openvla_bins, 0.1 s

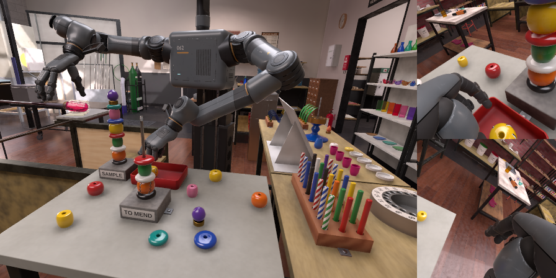R -475 -148 718, -3 95 31, -43 27 -86, 96, tips 17 -13 122, 29 106 123, 6 107 125, -18 107 121. L -208 70 793, -27 81 51, 58 -28 76, 39, tips 16 -7 124, 27 -82 125, 6 -44 67, -13 -42 60. Camera 401, 3 -95 -31

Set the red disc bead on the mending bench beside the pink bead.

128 128 128 128 128 128 255 128 128 128 128 128 128 128 128 128 128 128 128 138 122 116 129 130 130 110 128 128 128 128 128 128 128 128 130 128 128 129
